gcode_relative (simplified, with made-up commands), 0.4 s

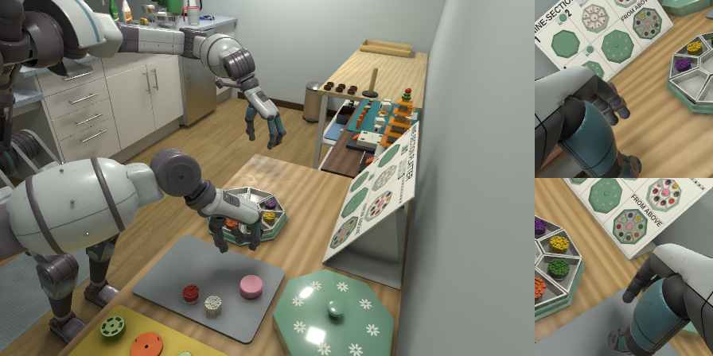R 810 -73 85, 1 1 -100, 87 50 2, 28, tips 21 25 153, 22 92 154, 9 54 93. L 677 357 136, 0 0 -100, -98 18 0, 59, tips 21 -18 153, 33 -98 154, 9 -98 154. Base. Camera 1071 -577 647, -31 78 -55, 92 39 5

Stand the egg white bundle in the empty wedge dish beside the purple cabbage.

T1 G91 G1 X5.8 Y-96.5 Z-0.3 A0.0 B0.0 C0.0 S27.4
T2 G91 G1 X0.0 Y0.0 Z0.0 A0.0 B0.0 C0.0 S59.8
